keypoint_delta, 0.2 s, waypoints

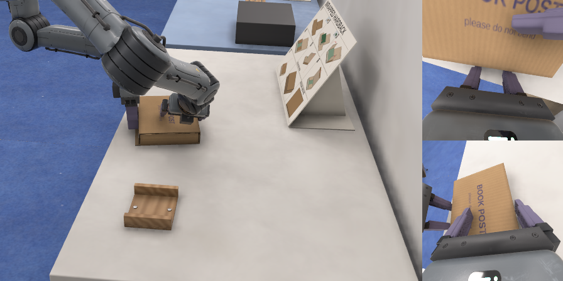R -57 679 1281, -19 63 75, 98 16 12, 94. L -192 708 1285, 5 100 1, 12 0 -99, 47. Base. Camera 1577, 2 51 86, 100 -4 0

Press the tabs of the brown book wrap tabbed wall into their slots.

R497506500504502499495500498 L499501501 B500500500
